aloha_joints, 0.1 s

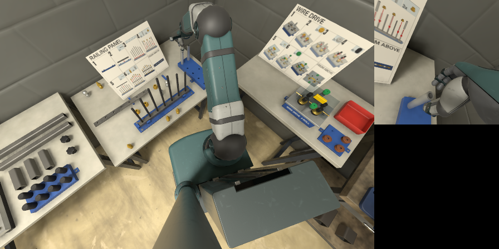R joints 4 50 77 16 0, 763 -29 167, 0 0 -100, 100 -6 0, 42, tips 15 18 125, 24 75 125, 6 76 125. Torso joints 648. Base. Camera -7 157 814, 35 -10 -93, -28 -96 0
[0.063, 0.880, 1.336, 0.283, -0.003, 0.44, 0.015, 0.018, 0.125, 0.024, 0.075, 0.125, 0.006, 0.076, 0.125, 0.648, 0.000, 0.000, 0.000]

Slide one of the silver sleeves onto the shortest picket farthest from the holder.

[0.064, 0.912, 1.339, 0.246, -0.003, 0.36, 0.015, 0.023, 0.125, 0.024, 0.070, 0.125, 0.006, 0.071, 0.125, 0.648, 0.000, 0.000, 0.001]
